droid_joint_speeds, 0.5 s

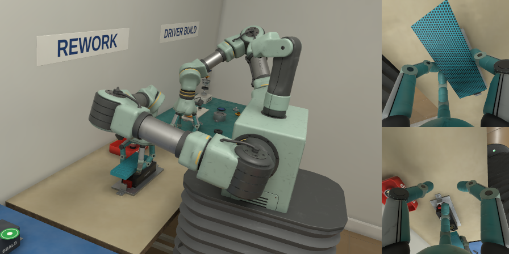R joints -27 131 14 125 -86 65 79, 373 -350 133, 0 -1 -100, -59 81 0, 51, tips 0 -33 147, 29 16 147, -29 17 147. L joints 99 0 -98 96 -118 105 57, 428 -67 92, 5 10 -99, 100 -8 4, 42, tips 0 56 146, 10 -12 142, -9 -12 142. Torso joints 292. Base. Camera -19 985 689, 24 -90 -35, -94 -31 14

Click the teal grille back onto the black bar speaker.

[0.00, 0.01, 0.01, 0.00, 0.00, 0.00, 0.01, 0.64, 0.000, 0.000, 0.000, 0.000, 0.000, 0.000, 0.000, 0.000, 0.000, -0.04, -0.36, -0.09, -0.44, 0.02, 0.02, -0.10, 0.81, 0.000, 0.002, 0.002, 0.000, -0.002, 0.000, -0.003, -0.001, 0.001, 0.000, 0.000, 0.000, 0.000]
